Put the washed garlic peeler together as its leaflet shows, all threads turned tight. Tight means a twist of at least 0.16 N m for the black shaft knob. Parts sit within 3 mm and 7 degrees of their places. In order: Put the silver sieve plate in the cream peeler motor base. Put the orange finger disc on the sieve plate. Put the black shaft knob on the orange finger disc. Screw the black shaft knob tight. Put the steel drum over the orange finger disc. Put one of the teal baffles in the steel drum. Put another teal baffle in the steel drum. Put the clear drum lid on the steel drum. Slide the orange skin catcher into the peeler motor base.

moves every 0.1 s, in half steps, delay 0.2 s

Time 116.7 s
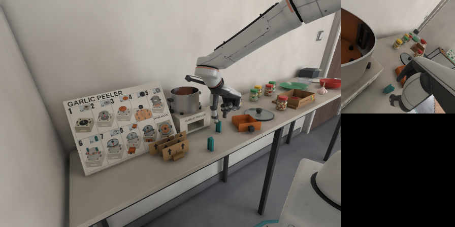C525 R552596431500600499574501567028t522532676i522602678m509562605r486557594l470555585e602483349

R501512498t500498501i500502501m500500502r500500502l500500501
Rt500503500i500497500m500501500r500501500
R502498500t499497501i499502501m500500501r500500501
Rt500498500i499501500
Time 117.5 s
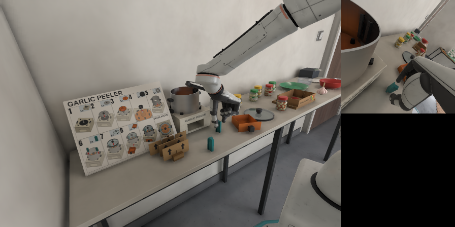C525 R552601431500600500574500567023t521535677i522598678m509562605r486557594l470555584e600483350

Rt500505500i500495500
Rt500504500i500495500
Rt500504500i500494500
Rt500504500i500494500
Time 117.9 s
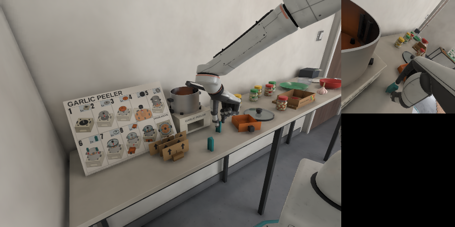C525 R552601431500600500574500567012t522543677i522591678m509561605r486557594l470555584e600483350

Rt500505500i501494500
Rt500505500i501494500
Rt500505500i501494500
Rt499505500i500494500
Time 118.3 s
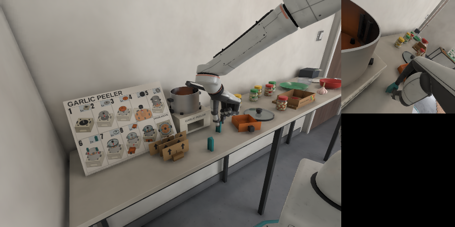C525 R552601431500600500574500567004t522548677i523584678m509561605r486557594l470555584e600483350

Rt500501499i500498499
Rt501506498i501493498m500500499r500500498l501500499
Rt501511496i502489496m500500495r500500496l501500496
Rt501514496i502486495r500500496
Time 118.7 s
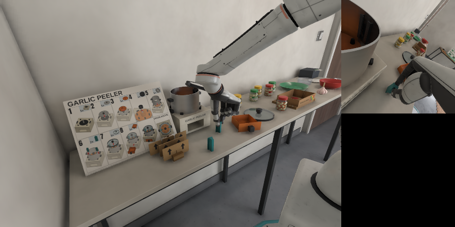C525 R552601431500600500574500567000t521550677i523580679m509562605r486557594l470555584e601483350

Rm500500495r500500496l501501496
Rt501514496m500500495r500500496l501501496
R502498500r500500496
R500480500500498500500m500500496r500501496l500501497
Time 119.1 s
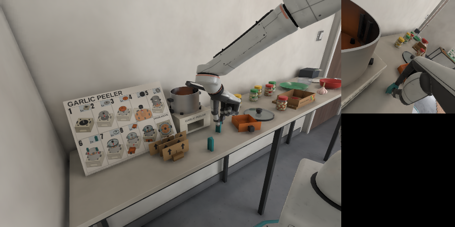C525 R552601431500600500574500567000t521551676i523579678m509562599r486557589l470556580e600483350

R500458500500496500500t502514496m500500496r500501496l500501497
R494436501501486498500
R486424503505474495500m500500496r499501497l500501497
R482416504507468496500
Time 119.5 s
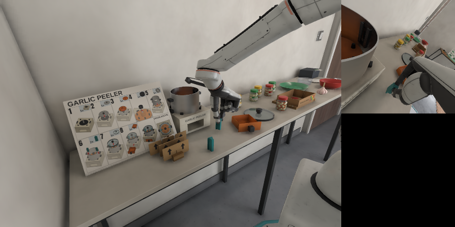C525 R552595431501600500572500569000t521551676i523579678m509562594r486557584l470558575e602483349

R482416504507468496500m500501497r499502498l500501498
R482414504507466496500
R482416504507466496500
R482410504507466496500m500501499r500502499l500501499
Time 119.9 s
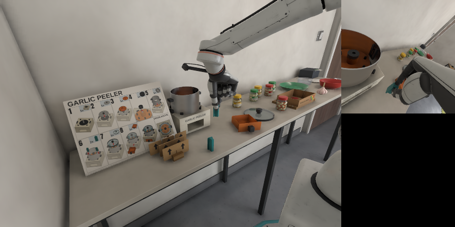C525 R548575433504600506551493586000t521551676i523579678m509563590r486559581l469559573e612481340

R482410504507466496500
R479414505508466498500
R473416508508466500500
R467428510508466500500
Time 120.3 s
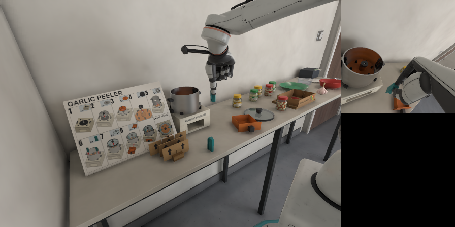C525 R543555434504599513526487595000t521551676i523579678m509564589r486561580l469560572e620480334

R462440511508466500500
R458456514508468500500
R452468516509466502500
R441484520509466504500
